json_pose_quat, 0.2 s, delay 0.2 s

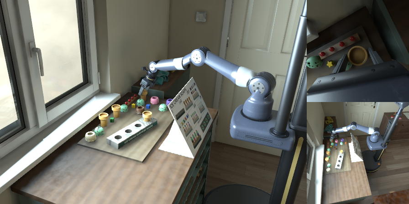R 805 -173 78, 42 -7 -91, -17 -99 0, 65. Base. Camera 34 1501 900, 34 -83 -44, -92 -39 2
{"arm": {"position": [0.805, -0.173, 0.078], "rotation": [0.019, 0.973, -0.082, 0.215], "gripper": 0.065}, "base": [0.000, 0.000, 0.000]}

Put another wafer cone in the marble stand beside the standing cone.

{"arm": {"position": [0.805, -0.174, 0.078], "rotation": [0.019, 0.973, -0.082, 0.216], "gripper": 0.051}}
